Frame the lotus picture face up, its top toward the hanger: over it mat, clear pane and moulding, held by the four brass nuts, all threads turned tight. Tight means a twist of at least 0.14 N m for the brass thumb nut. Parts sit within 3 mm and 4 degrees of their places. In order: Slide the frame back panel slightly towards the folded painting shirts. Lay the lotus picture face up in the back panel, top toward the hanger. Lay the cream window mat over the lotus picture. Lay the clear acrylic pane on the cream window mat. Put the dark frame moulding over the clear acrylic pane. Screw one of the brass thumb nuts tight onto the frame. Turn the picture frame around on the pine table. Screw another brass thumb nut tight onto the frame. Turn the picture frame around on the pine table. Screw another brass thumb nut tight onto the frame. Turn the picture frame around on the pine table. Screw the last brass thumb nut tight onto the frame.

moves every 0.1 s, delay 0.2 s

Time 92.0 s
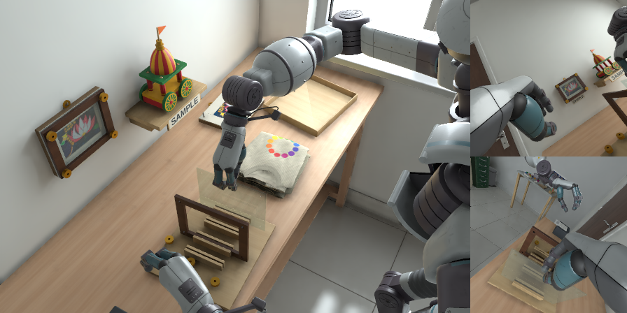C545 R495735462500600500455500411000t521549653i534566654m504566655e587678563 L459718381445564553547577456024t521465653i530420655m506420655e567663258

hold
hold
hold
hold
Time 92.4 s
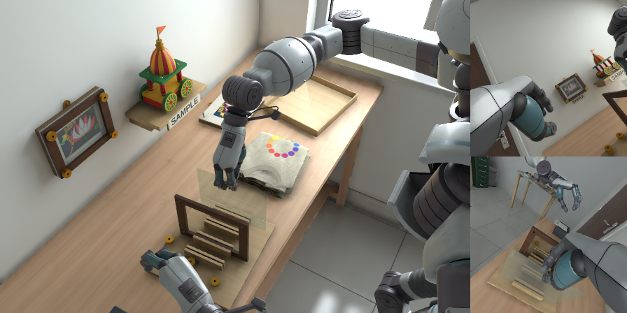C545 R495735462500600500455500411000t522550653i535567654m508566655e587678563 L459718381445564553547577456024t521465653i530420655m506420655e567663258

hold
R500499500
R500495500
R500489500
R500478501
R503470502
R509466507503498501500e504477507
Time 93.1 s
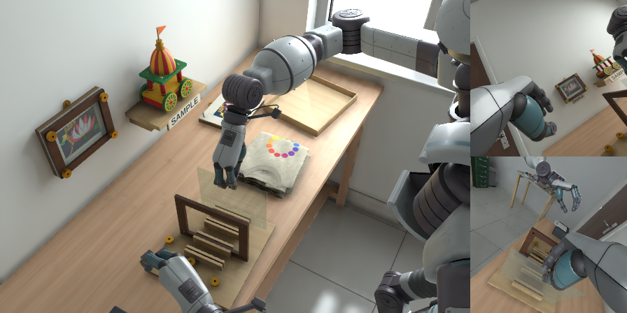C545 R495733462500600500455500411000t522550653i535567654m508566655e587677563 L459718381445564553547576456024t521465653i530420655m506420655e567663258

R518469513505496501500t502534484i495484492e510474511
R528476520508494502500e519477515
R537485527510492502500e528481518
R542490531511490503500e533482519
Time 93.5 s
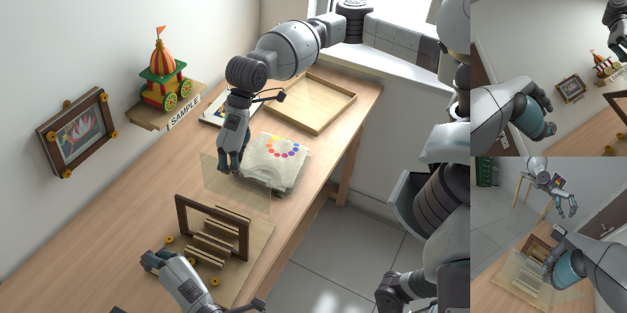C545 R498720465498600504457503410000t523550653i534567654m508566655e589668566 L459718381445564553547577456024t521465653i530420655m506420655e567663258

R543493532511490503500e536484518
R544496533512490502500e538486517
R543495533513490503500e539485515
R542497534513489503500e541486514
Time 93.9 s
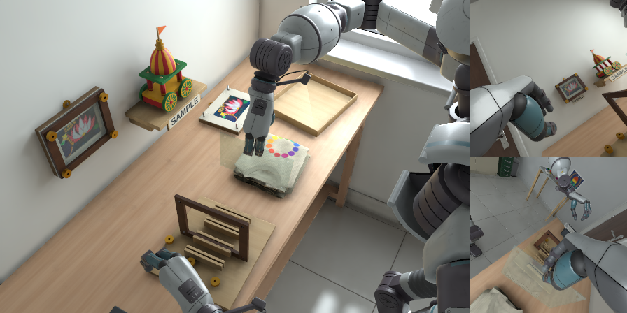C545 R517715480491598520470516406000t522550653i533568654m508566655e607660576 L459718381445564553547577456024t521465653i530420655m506420655e567663258

R541497535513489503500e543488512
R538498538514489503500e543489510
R536501540515488503500e545491509
R534504542515488503500e547494507
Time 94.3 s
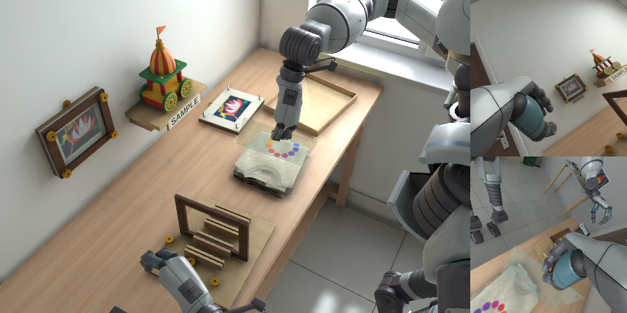C545 R532714494482593533481530406000t522550653i533568654m508566655e621656580 L459718381445564553547577456024t521465653i530420655m506420655e567663258

R531504544516487504500t501533484i497482492m499483491e549495505
R527507546516487504500e549498502
R522509548517487504500e549500501
R516512550517486504500e546501498
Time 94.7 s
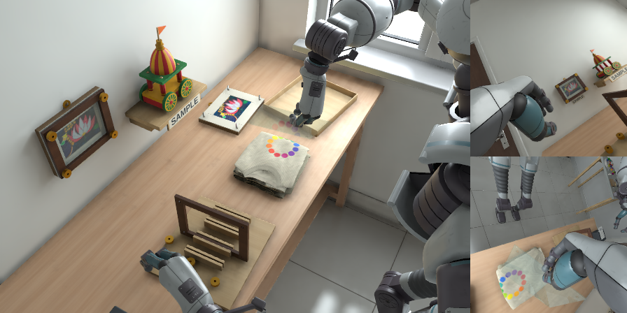C545 R545714512469582548495549413000t522550653i534568654m508566655e642653584 L459718381445564553547577456024t521465653i530420655m506420655e567663258

R510515550518486504500
R503516551518486505500
R497519550517486505500
R489521549517486505500
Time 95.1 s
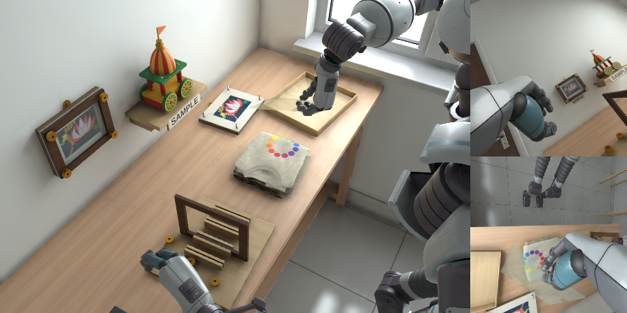C545 R552718533453567558507568427000t522550653i535567654m506566655e662654583 L459718381445564553547577456024t521465653i530420655m506420655e567663258

R483522547517487505500t501533485m501482490
R478523544516487505500
R474524542515488505500e497507500
R470524540514488505500m502481489e491507501
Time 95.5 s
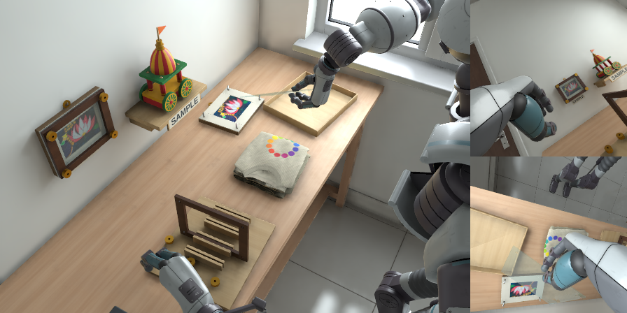C545 R547726554437548561514584448000t522550653i535567654m506566655e671657582 L459718381445564553547577456024t521465653i530420655m506420655e567663258

R468524538514488504500e487509502
R467525537514489504500e484511502
R467525537513489504500t499534484i494482492m498485492e483510502
R468523535512490504500m496487493
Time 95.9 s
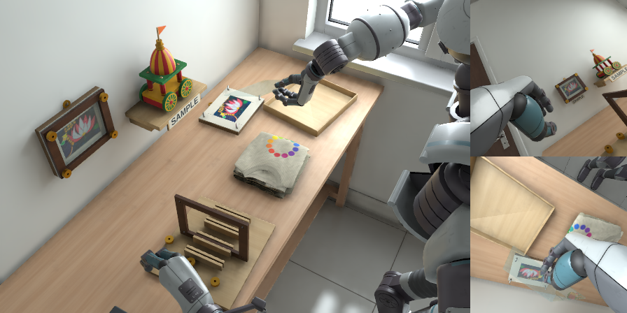C545 R534735571424532557516594468000t523549653i535567654m510565655e668660582 L459718381445564553547576456024t521465653i530420655m506420655e567663258

R470521532511491504500
R477516524509492503500i498483492
R486511516506495502500m498485492
R493505507503497501500m499484491
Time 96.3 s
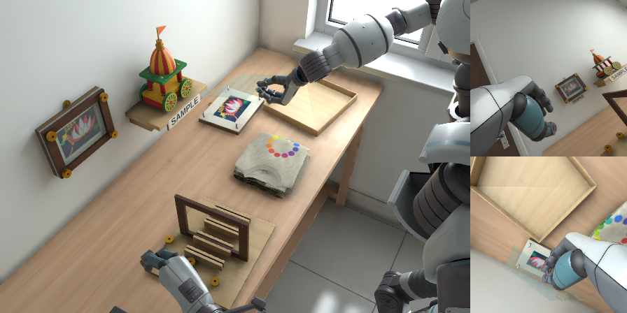C545 R519745586414517549513598489000t521549653i531567654m508565655e659666583 L459718381445565553547576456024t521465653i530420655m506420655e567663258

R498502502
hold
Rm500483491
hold
